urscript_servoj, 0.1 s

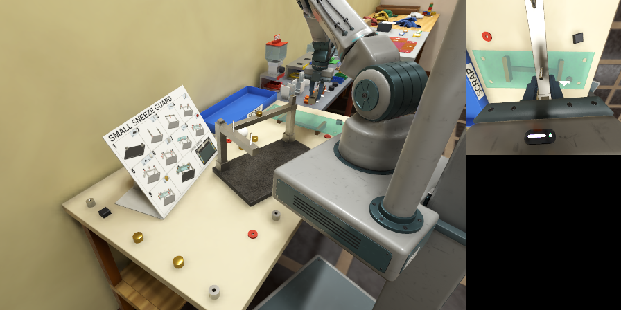R joints 18 60 -38 84 44 51 -2, 508 -390 142, 1 0 -100, -93 -38 -1, 23. Torso joints 606. Base. Camera -186 611 630, 65 -51 -56, -63 -78 -2
servoj([0.3101, 1.0424, -0.6648, 1.4670, 0.7616, 0.8972, -0.0348])
rq_move(201)
set_torso([0.606])
set_base([0.000, 0.000, 0.0000])

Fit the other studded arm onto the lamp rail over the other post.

servoj([0.2125, 0.9758, -0.7387, 1.6081, 0.8153, 0.8837, 0.2441])
rq_move(255)
